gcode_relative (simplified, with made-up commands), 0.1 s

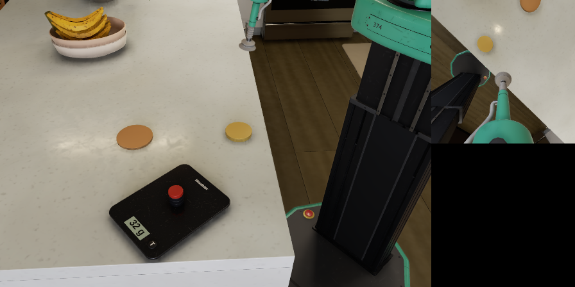R 229 -313 192, 9 -11 -99, 23 -97 13, 40. Camera 902 321 685, -49 -56 -67, -74 67 -1

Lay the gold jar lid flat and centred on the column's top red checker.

G91 G1 X10.2 Y13.5 Z-11.1 A-2.3 B-1.1 C2.6 S40.0
